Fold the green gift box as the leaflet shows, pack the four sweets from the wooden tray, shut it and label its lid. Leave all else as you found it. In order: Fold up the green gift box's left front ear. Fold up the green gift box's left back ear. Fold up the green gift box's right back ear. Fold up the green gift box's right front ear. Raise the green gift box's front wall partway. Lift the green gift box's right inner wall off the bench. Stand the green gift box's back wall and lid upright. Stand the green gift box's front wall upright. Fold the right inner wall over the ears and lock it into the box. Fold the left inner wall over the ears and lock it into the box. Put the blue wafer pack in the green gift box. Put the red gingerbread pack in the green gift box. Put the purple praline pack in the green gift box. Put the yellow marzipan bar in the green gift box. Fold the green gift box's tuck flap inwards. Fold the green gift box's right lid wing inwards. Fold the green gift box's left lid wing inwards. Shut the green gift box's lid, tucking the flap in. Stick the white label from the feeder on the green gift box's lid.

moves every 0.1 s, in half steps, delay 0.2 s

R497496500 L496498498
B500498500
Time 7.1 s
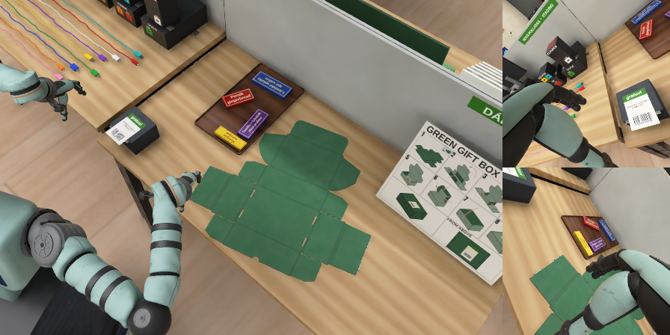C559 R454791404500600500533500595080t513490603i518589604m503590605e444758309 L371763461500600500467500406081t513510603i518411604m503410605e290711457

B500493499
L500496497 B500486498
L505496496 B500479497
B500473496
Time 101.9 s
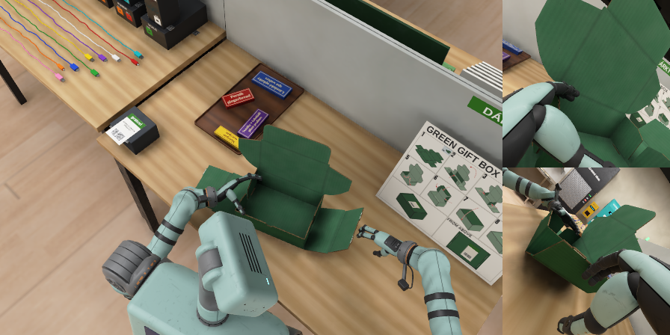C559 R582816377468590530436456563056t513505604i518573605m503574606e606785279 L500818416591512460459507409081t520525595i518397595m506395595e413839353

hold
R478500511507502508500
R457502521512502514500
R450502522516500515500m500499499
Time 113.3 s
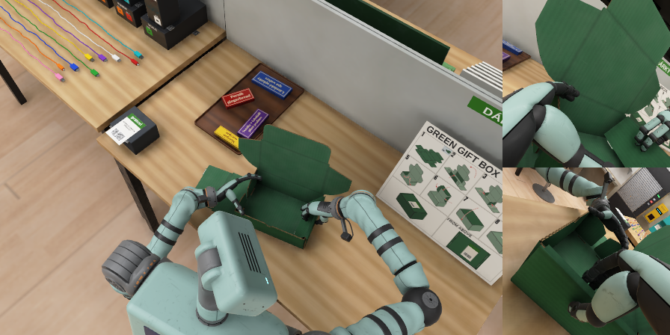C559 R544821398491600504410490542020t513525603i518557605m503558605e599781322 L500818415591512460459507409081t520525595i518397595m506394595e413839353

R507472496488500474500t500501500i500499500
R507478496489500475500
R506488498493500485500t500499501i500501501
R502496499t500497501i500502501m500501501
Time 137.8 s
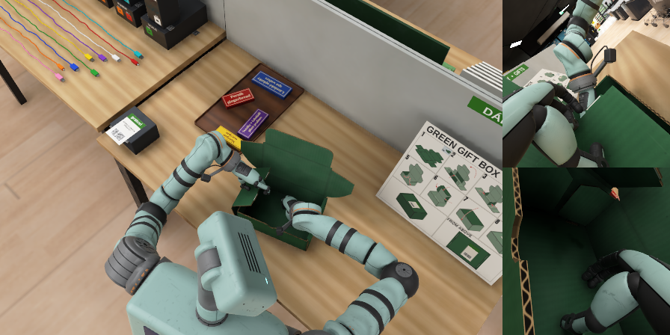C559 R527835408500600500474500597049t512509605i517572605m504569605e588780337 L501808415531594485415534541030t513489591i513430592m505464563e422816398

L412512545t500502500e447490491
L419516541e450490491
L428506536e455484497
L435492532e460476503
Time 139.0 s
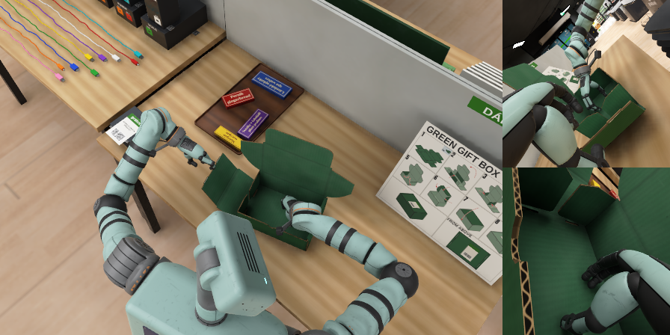C559 R527835408500600500474500597049t512508605i517571605m503569605e589780337 L463804433531594485415535541032t513491591i513430592m505464562e396805398

Lt503506509i501492510m499499517
Lt500513512i502485512m498481535
Lt499517509i504484508m499453538
Lt499513504i505491503m499454525
Li504497500m500465508
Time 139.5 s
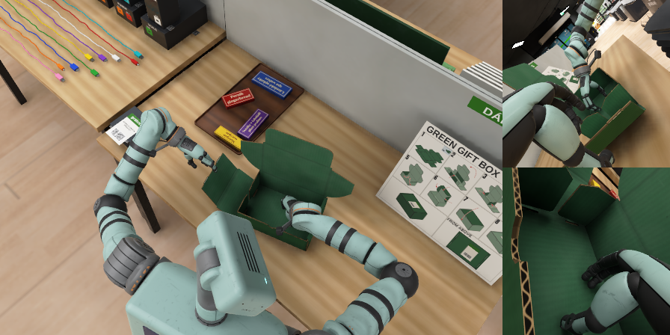C559 R527835408500600500474500597049t512508605i517571605m503569605e589780337 L463804433531594485415535541051t514500602i513417603m504457589e396805398

Lt500503500m500483500
hold
Li500498499
L498500501500496500500t500497501i500501500m500503500
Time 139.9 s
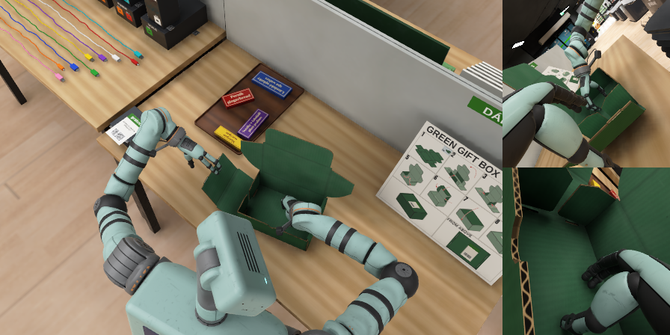C559 R527835408500600500474500597049t512508605i517571605m503569605e589780337 L463804433531594485415535541081t513510603i518414605m503412605e396805398

L487508506499484496500t500492501i500506500m500509500
L475516511498472491500t500487501i500509500m500512500
L469520511498466491500t500487500m500512500
L469522511498466491500t500497501i500498500m500501500
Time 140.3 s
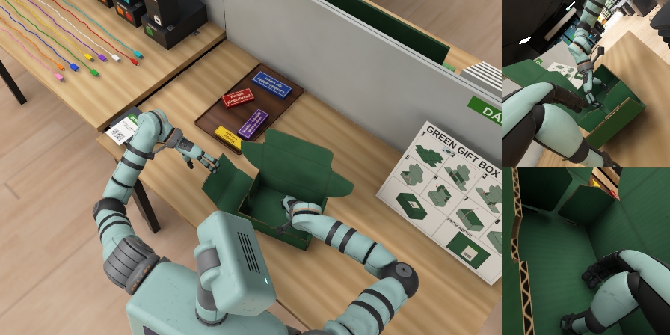C559 R527835408500600500474500597049t512508605i517571605m503569605e589780337 L460806434536593488413538530071t513503605i518421606m503419605e394809394

L480532507498470491500t500485500i500507500m500506500e503546455
L493540501496478493500t500498500i500502500m500503500e517548459
L516532491496488490500t500500499i500500499
L538520483498496486500t500502499i500497499
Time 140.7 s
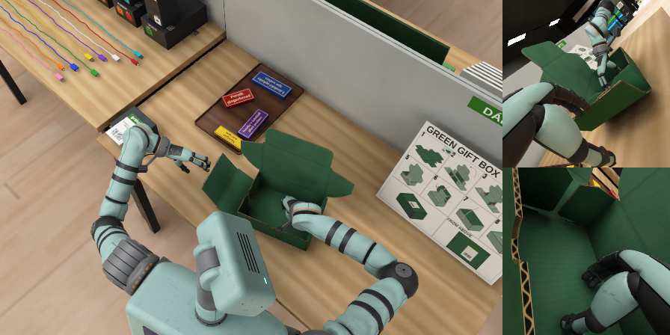C559 R527835408500600500474500597049t512508605i517571605m503569605e589780337 L455812436543590495411544511055t513492606i518426606m503425605e393816386

L548510477500500482500t500502500i500501500
L551504474499500480500t500501500i500502500
L550502475499502480500
L551500477499502480500e548528479
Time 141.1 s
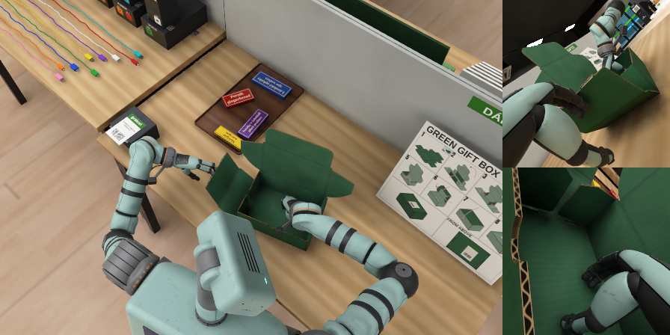C559 R527835408500600500474500597049t512508605i517571605m503569605e589780337 L465817432556583495417556507056t513494605i518426606m503427605e402827378

L553496475498504483500e550524481
L553494475497504484500e545520485
L553494478497506484500e543516489
L553496478498510486500e543512492
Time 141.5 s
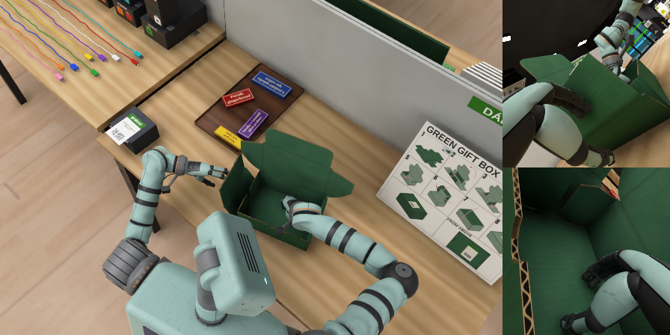C559 R527835408500600500474500597049t512508605i517571605m503569605e588780337 L475816427565576493425565508056t513495605i518427606m503427605e410831375

L553496478500512487500
L555498478499516490500
L554500480500520500500
L552502481502520511500
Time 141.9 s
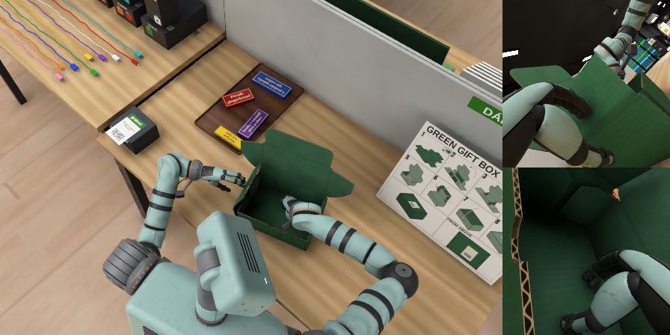C559 R527835408500600500474500597049t512509605i517571605m503569605e588780337 L487816422572568486433573513056t513495605i518427606m503427605e419834373

L544504486508518522500
L532506491512516529500i500499499
L522510494512514532500m500499500e505476543
L516512497512510532500i500500499e506476540
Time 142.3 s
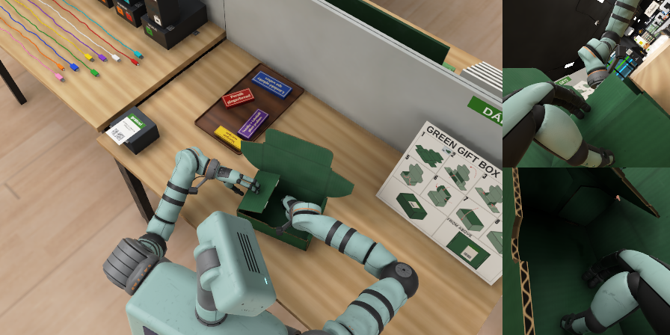C559 R527835408500600500474500597049t512508605i517571605m503569605e588780337 L497817419562576479429565526056t513495605i518426606m503427605e423831379

L513512497513510534500i500500501e503474540
L510510496513510531500i500500501
L507506499509506519500
hold
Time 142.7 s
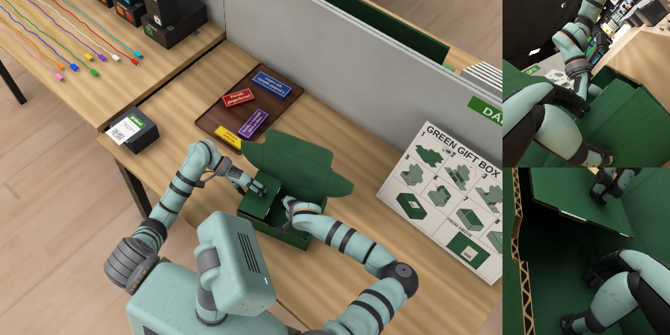C559 R527835408500600500474500597049t512509605i517571605m503569605e589780337 L499820418539590482418543538057t513495605i518426605m503426605e423826388

hold
L503512497505500512500t500498500i500499500
L507524496510500521500t500492500
L506528498511500522500t500489500
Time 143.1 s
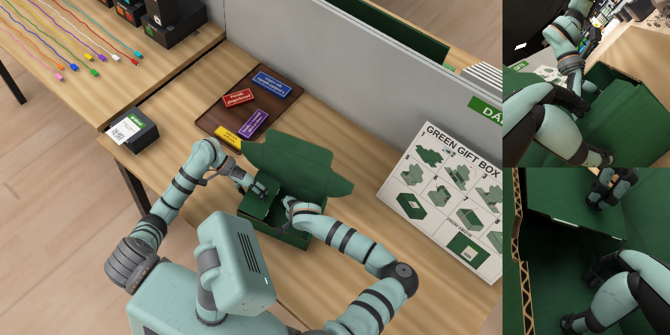C559 R527835408500600500474500597049t512509605i517571605m503569605e589780337 L500821418533593484416537540057t513495605i518426606m503426605e424823391

L502530499511500522500t500501500
L502530499511500522500t500496500i500505500m500503500
L502526499510500521500
L498520501507500518500t500495499i500505500m500503500
